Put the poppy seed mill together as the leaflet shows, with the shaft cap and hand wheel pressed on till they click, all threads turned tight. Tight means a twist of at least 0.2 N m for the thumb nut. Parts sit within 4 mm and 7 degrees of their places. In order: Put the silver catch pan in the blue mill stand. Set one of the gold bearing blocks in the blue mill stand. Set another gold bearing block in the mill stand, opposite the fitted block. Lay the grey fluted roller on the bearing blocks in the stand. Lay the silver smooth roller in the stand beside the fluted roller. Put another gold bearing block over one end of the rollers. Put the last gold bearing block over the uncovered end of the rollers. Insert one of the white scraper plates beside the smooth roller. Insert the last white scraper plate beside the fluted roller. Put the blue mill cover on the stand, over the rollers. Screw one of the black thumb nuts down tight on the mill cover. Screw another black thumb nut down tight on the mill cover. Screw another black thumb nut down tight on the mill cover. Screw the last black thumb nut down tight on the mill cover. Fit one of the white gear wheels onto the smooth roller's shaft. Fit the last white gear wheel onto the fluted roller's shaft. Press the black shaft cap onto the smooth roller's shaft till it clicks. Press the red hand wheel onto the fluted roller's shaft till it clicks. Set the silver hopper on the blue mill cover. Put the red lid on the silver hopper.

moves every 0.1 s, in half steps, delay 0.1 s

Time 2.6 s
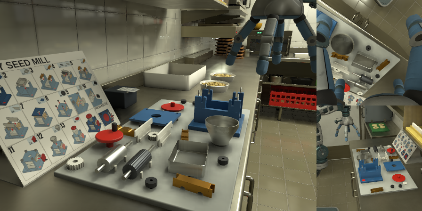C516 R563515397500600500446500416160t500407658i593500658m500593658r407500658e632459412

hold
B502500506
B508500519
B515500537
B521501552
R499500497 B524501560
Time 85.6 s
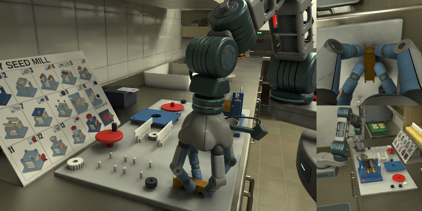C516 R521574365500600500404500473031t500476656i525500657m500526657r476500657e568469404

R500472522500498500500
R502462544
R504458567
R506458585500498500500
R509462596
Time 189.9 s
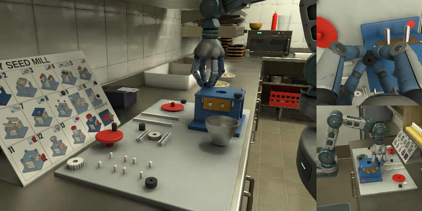C516 R545546483500600500522500403023t500478658i521500658m500520659r479500658e604462447

Rt500514493i480500489m500481488r519500489
R500500500500508500500i481500490m500481489r518500490
R500498500500550500500m500482490
R500498500500594500500
R500498500500614500500i481500490m500481490r518500490
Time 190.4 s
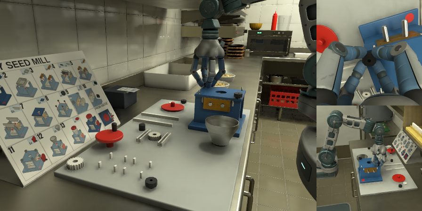C516 R545546483500600500498500400020t500480657i519500657m500519657r481500657e604462446

R500498500500618500500t500514493i478500488m500478488r521500488e500500500
R500498500500620500500t500516492i476500486m500476486r523500486
R500498500500620500500t500516491i475500485m500475485r524500485
R500498500500620500500
R500498500500620500500r524500486
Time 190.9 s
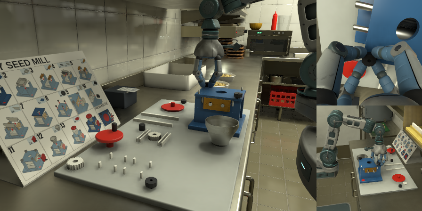C516 R545546483500600500406500466019t500481656i519500657m500519657r481500656e603461445

R500498500500620500500
R500498500500620500500
R500498500500620500500e499498497
R500498500500620500500
R500498500500620500500
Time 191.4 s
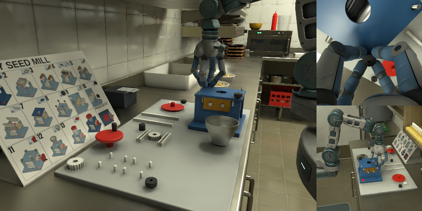C516 R545546483500600500420500561019t500481656i519500657m500519657r481500657e602460444

R500498500500620500500
R500496500500620500500
R500496500500620500500
R500498500500620500500e497498493
R500498500500620500500
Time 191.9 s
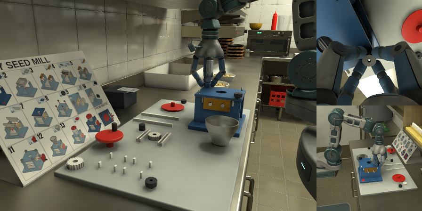C516 R545546483500600500530500596019t500481656i519500657m500519657r481500657e600460442

R500496500500618500500
R498496499500620500500
R498498499502620501500
R500496500502620501500e493498488
R500496500500620500500
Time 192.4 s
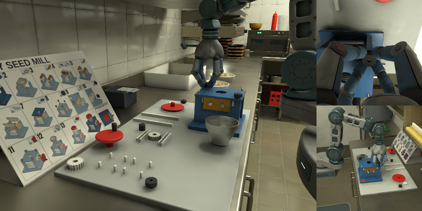C516 R545546483500600500599500517019t500481656i519500657m500519657r481500657e598459439

R500498500500612500500
R500498500500570500500
R500496500500526500500
Rt500513494i478499488m500478488r521499488
Rt500510495i483499491m500482491r517499491
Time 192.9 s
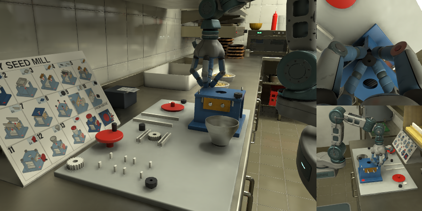C516 R545546483500600500593500464019t500480656i519500657m500519657r481500657e596459437

Ri483499491r517499491
Rt500511495i482499491r517499491
R500496500i482499491r517499491
R500494500
Ri482499490r517499491
Rt500513494i479499489m500479488r520499489
Rt500514493i477499487m500477486r522499487
Rt500516492i475499485m500474485r525499486
Ri475499485r525499486
Ri475499485r525499485
Rt500508496i487500493m500487493r513500493
Rt500499500i500500501m500501500r499500500
Rt500498500i502500500m500502500r498500500
Rt500496500i504500500m500504500r496500500
hold
